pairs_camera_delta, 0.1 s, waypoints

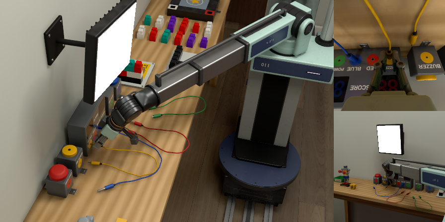R -252 119 1847, -54 56 63, -24 61 -75, 13. Base. Camera 2120, 4 -77 -64

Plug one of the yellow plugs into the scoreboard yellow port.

position x=-15 y=-3 z=+2 rotation rx=+0.1 ry=-0.2 rz=+0.1 grip=-13 | base forward=+0 left=+0 turn_left=+0.0
